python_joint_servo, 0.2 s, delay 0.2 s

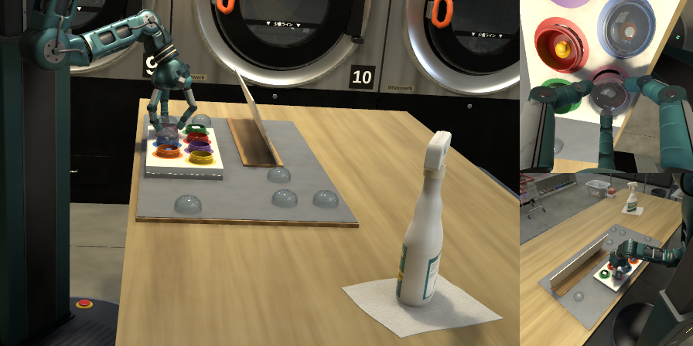R joints -69 -24 130 -31 -80 -130, 201 165 74, 0 0 -100, -95 -31 0, 47, tips 0 -28 152, 30 17 152, -29 17 152. Torso joints 736. Base. Camera 1205 -1396 560, -41 86 -31, 89 45 8
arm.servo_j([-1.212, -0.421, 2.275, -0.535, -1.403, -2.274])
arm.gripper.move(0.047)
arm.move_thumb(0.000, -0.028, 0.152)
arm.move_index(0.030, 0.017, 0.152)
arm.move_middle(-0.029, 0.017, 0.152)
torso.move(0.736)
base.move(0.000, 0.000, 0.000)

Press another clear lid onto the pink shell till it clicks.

arm.servo_j([-1.212, -0.426, 2.232, -0.540, -1.362, -2.248])
arm.gripper.move(0.033)
arm.move_thumb(0.000, -0.009, 0.144)
arm.move_index(0.003, 0.002, 0.140)
arm.move_middle(-0.003, 0.004, 0.140)
base.move(0.000, 0.000, 0.001)
